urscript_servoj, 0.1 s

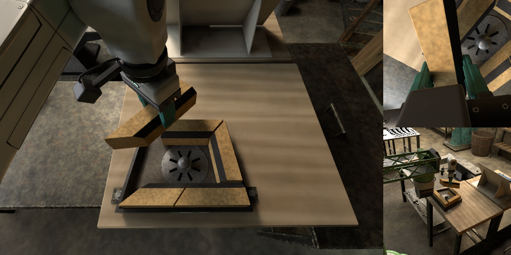R joints -87 83 81 97 -83 -100 28, 702 292 1008, 0 0 -100, -60 -80 0, 47. Torso joints 423. Base. Head 6 62. Camera 506 202 1325, 47 5 -88, 11 -99 0
servoj([-1.5241, 1.4403, 1.4164, 1.6943, -1.4544, -1.7375, 0.4932])
rq_move(127)
set_torso([0.423])
set_base([0.000, 0.000, 0.0000])
set_head([0.1065, 1.0835])

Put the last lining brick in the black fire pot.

servoj([-1.5821, 1.4446, 1.4191, 1.7281, -1.4641, -1.7386, 0.3591])
rq_move(153)
set_base([0.000, 0.000, -0.0001])
set_head([0.1058, 1.0820])
